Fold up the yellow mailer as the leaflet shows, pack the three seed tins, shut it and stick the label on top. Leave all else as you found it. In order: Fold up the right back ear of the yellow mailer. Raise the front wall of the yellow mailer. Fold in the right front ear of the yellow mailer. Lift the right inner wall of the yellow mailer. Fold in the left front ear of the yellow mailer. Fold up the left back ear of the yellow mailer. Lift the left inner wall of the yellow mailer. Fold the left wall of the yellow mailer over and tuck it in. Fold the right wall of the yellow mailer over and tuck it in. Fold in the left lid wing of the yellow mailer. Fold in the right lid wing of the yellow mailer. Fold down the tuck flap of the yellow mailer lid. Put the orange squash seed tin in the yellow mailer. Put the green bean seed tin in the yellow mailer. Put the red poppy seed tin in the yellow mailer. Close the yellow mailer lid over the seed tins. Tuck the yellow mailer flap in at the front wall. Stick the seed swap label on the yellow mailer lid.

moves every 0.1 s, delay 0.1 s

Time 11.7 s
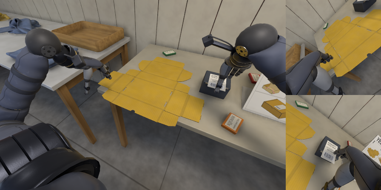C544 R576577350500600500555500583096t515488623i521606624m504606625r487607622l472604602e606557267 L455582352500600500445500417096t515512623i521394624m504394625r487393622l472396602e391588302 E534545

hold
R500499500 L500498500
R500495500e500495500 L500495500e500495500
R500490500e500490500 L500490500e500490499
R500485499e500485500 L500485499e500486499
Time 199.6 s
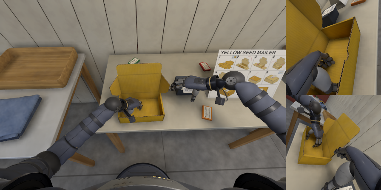C555 R550630345478597511412476541096t515488623i522608623m503606625r487607621l473601604e623594265 L488668339500600500431500427060t515491625i521416625m504415625r488414621l472412609e416624265 E500555

hold
hold
R491490498506507509500
R483479495513515518500
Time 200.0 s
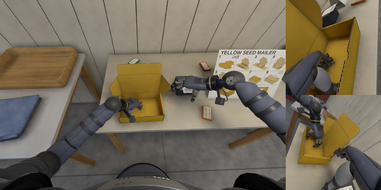C555 R549629345476596512413473542096t515488623i521606624m503606625r487607621l473601604e623594265 L488668339500600500431500428060t515491625i521416625m504415625r488414621l472412609e417624264 E500555

R480475492515517521500
R478475494516517522500m501500500
R473477500516516520500
R466479505517515518500e459553476
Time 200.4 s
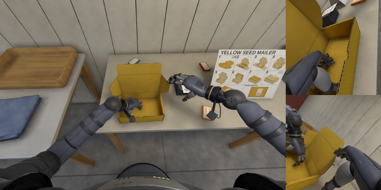C555 R539618343455579541440439551096t515488623i521606624m504606625r487607621l473601604e625597251 L488668339500600500431500427060t515491625i521416625m504415625r488414621l472412609e416624265 E500555

R460481511518514516500e434568478
R458484514517514514500e419563483
R457485516517513513500e417548489
R458487518517512513500
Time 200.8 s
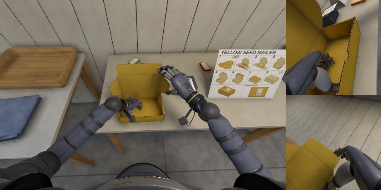C555 R524609348450556566465417544096t515488623i521606624m504606625r487607621l473601604e599622242 L488667339500600500431500427060t515491625i521416625m504415625r488414621l472412609e416624264 E500555

R469493522514509510500
R481499527511505507500
R490505531509502506500
R496509531507501505500
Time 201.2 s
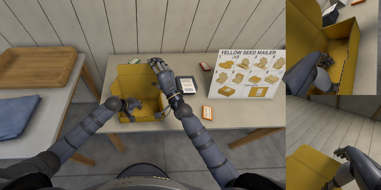C555 R510605359453530583485405526096t515488623i521606624m504606625r487607621l473601604e579630247 L489668339500600500431500427060t515490625i521416625m504415625r488414621l472412609e417624265 E500555

R499515520
R499520507502500500500
R499516499505500502500
R498513496508500505500i500497501
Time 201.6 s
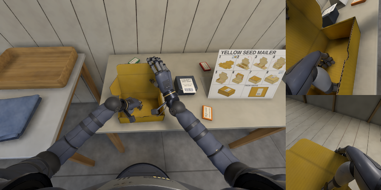C555 R509610366453522585489402518096t516488623i521610623m504606625r487607621l472603603e583627258 L488668339500600500431500427060t515490625i521416625m504415625r488414621l472412609e417624265 E500555

R497513496510500506500i500495502l500502499
R497514495510499506500i500493503
R498516489t500501500i499492503
R500518483i499489504l501498501
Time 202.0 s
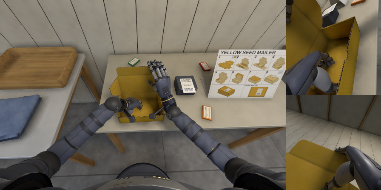C554 R509611362451504587497400503096t515487623i522612621m504606625r487609621l471607600e584626261 L488668339500600500431500427060t515490625i521415625m504415625r488414621l472412609e417624265 E500555

R500522480496500499500i498488505l501497502
R500527481494500498500i498485505r500494503
R501534485492500497500t500499500i498483506r500492503
R502535488490500495500i498482506r501493503l503495503
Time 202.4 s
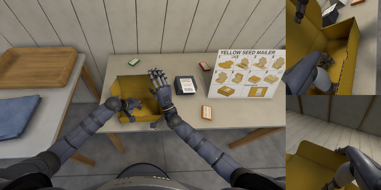C554 R509617353451508587496400506096t515488623i521609623m504607625r487608621l471606601e586627254 L488668339500600500431500427059t514490625i521415625m504415625r488414621l472412609e417624265 E500555

R504527490482501491500r500499500l501498501 Lt501501500
R506521491474501486500r500502499l501500500
R505513494474500486500i500499500l499501499
R503506498477499487500i500501500l499502499
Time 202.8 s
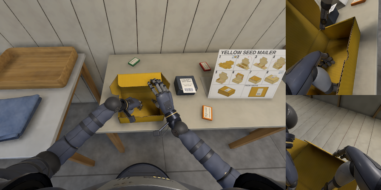C554 R512629347456540580480408534096t515487623i521598627m504606625r487606622l473603603e587627240 L488667339500600500431500428060t515491625i521416625m504415625r488414621l472412609e417624265 E500555

R503505501480499489500i500502500
R503506501488500494500i500503499
Ri500503499
Ri500503499m499495501
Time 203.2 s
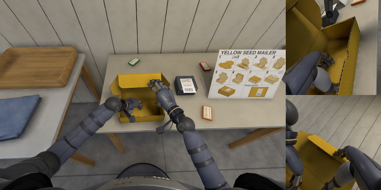C554 R513630346461561569470421553096t515487623i521600626m505611625r488609621l472604602e571631229 L489668339500600500431500428060t515490624i521415625m504415625r488414621l472412609e417624265 E500555

R500499500498500499500i500504499m499494501r500497501
R500487495496500498500m499493501r500496502e485501493
R500475487495500498500i500502499m499492501e483501489
R501471476494500497500e490499484
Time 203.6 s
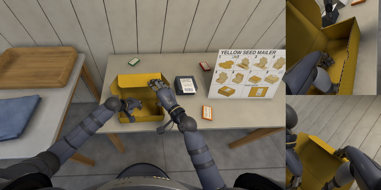C555 R514626343462564567468423555096t515488623i521605624m504607625r488607622l472604602e568631227 L488668339500600500431500427060t515491624i521416625m504416625r488414621l472412609e417624264 E500555

R503474473493501497500e499497485
R502486484r500501499
hold
R499501502m500502500
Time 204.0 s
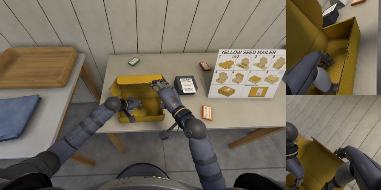C555 R515617334465569563466428561096t515488623i521606624m503603625r488606622l472604602e566630221 L488667339500600500431500427060t515491624i521416625m504415625r488414621l472412609e416624265 E500555

hold
Rm501503500
hold
R499500502
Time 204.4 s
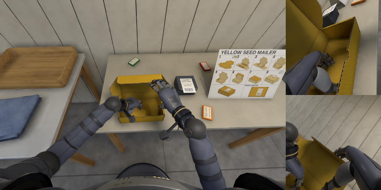C555 R515617334465569563466428561096t515487623i521606624m504606625r488606621l472604602e566630221 L488667339500600500431500427060t515491624i521416625m504416625r488414621l472412609e417624264 E500555

hold
hold
R499501502 L497481498
L496452498
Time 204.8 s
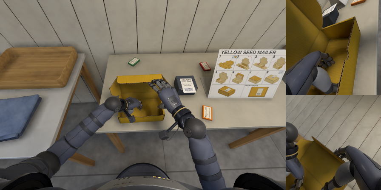C555 R514617334465569563466428561096t515487623i521606624m504607625r488607621l472604602e566630221 L488667338499600499431499428061t515491625i521415625m504415625r488414621l472412609e417624264 E500555

L495434496t500501500m500499501
L491436489
L474452484500501500500i500499500
L456470481499502500500
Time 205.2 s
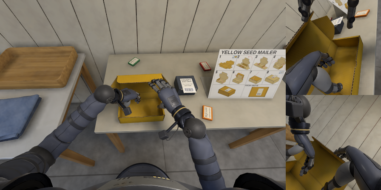C555 R514617334465569563466428561096t515487623i521606624m504607625r488607621l472604602e565630221 L485641335500600501431501428062t515492625i521415625m504414626r488414621l472412609e412620268 E500555

L444483478499502500500
L440487479500502500500
Rm499499500 L453475488501501499500
L469459501502498498500e477478497
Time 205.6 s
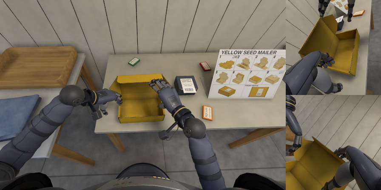C555 R514617335465569563466428561096t515487623i521606624m504607625r488607621l472604602e566630221 L462632326500600501429501429062t515492625i521414625m504414626r488414621l472412609e393611258 E500555

Rm500499500 L482448514502496497500
L488444523503494496500
L485456533506490495500
L480477540509488493500
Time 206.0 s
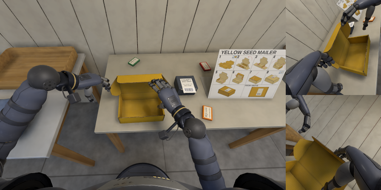C555 R514617334465569563466428561096t515487623i521606624m504607625r488607621l472604602e566630221 L453610333506600507435509424062t515492625i521414625m504414626r488414621l472412609e385603262 E500555

L481512538509489494500
L484542531507491495500
L487551523505494497500
L490545515504496498500e512517481
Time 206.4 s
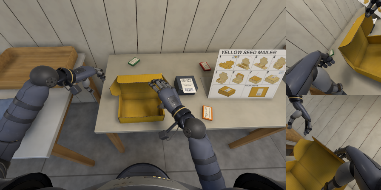C555 R514617334465569563466428561096t515488623i521606624m504607625r488607621l472604602e566630221 L446618349513597519449523417062t515492625i521414625m504414626r488414621l472412609e388606260 E500555

L495527507503497499500e509512488
L499510502
Rm500498500
R500500500
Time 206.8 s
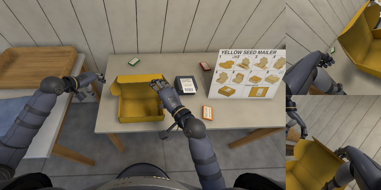C555 R514617334465569563466428561096t515487623i521606624m504607625r488607621l472604602e566630221 L444627353513597522452526416062t515492625i521414625m504414626r488414621l472412609e391611254 E500555

Rm500498501 L501500499
hold
R511504500494492496500t500508501i500490501m500499500r500491500l500494503e523500515
R529511499485479489500t500512502r500487500l501491505e556496540
R545512500480472483500t500508501i500492501m499500500e580484557
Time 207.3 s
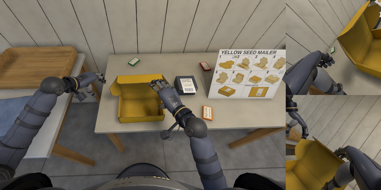C555 R515618334464571561465429561096t515488623i521605624m504606626r488606621l472604602e570630224 L444627352513597522452526416062t515492625i521414625m504414626r488414621l472412609e391611254 E500555

R557508502479472480500t500505500i500496500l500496502e584469562
R564506504481475479500t500503500i500496500m500498500r499498501e573459554
R565506504485479480500t500508501i500494501m500495501r500498500e555459540
R564509504489483483500t500510501i500494501m501494500e539465525
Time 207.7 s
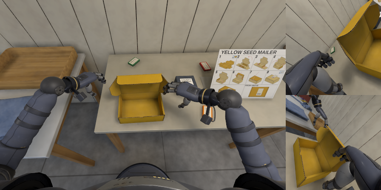C555 R539624333472594521422466553085t515500625i521593625m504606625r488594621l472595607e602619247 L444627352513597522452526416062t515492625i521414625m504414626r488414621l472412609e390611254 E500555

R564515505492488488500t500499500i500501500m500495500r500499500e528474511
R564519507495491492500t500498500i500502500m500501500e520480504
R563520508497492493500t500514499i500494500m500497500
R563519508497492492500t500498499i500502500m500498500
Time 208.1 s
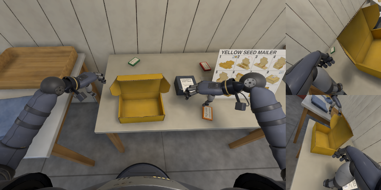C555 R565629335488599505409487540076t515504625i521590626m504600625r488593621l472595607e616607254 L444627352513597522452526416062t515492625i521414625m504414626r488414621l472412609e391611254 E500555

R562519508497492492500m500496500
R550515506498494493500m500496499
R525507503499497496500m500496500
Rt500498500m500496500
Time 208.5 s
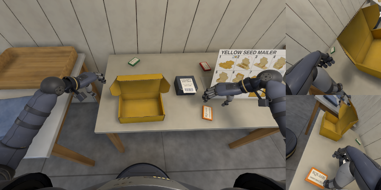C555 R595638338499600500404499528077t515503624i521592626m504597625r488594622l472595607e621600258 L444627352513597522452526416062t515492625i521414625m504414626r488414621l472412609e391611254 E500555

hold
hold
hold
hold
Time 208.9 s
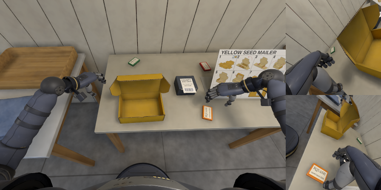C555 R596638339500600500404500527077t515501624i521593626m504593625r488593622l472595607e621600258 L444627352513597522452526416062t515492625i521414625m504414626r488414621l472412609e391611254 E500555

hold
hold
R500499498
hold
